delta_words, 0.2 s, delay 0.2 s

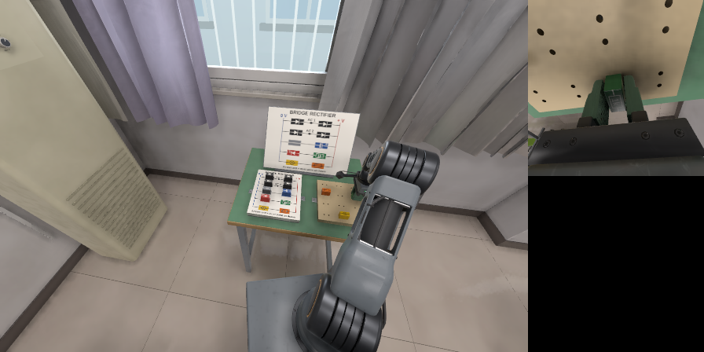R 409 668 508, 0 100 0, 17 0 99, 23. Base. Camera 1529, 0 73 68, 100 0 0

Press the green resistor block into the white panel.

R up 3 tipaway 0 close 14 B500500500
